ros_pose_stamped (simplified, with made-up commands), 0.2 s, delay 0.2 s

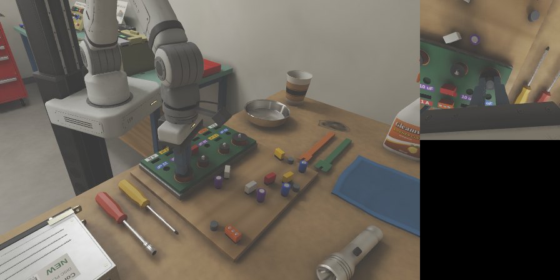R 521 -305 67, 0 0 -100, 2 -100 0, 15. Camera 743 -713 443, -30 77 -55, 92 38 2
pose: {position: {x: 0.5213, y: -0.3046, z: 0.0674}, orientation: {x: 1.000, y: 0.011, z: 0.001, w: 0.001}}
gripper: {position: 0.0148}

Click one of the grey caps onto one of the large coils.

pose: {position: {x: 0.5224, y: -0.3049, z: 0.0672}, orientation: {x: 1.000, y: 0.011, z: 0.002, w: 0.000}}
gripper: {position: 0.0298}
